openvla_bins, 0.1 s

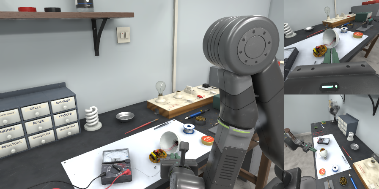R 115 223 724, 3 -7 100, 100 1 -3, 4. Camera 500, -3 -94 -33

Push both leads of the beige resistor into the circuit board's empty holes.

123 120 134 103 138 141 0
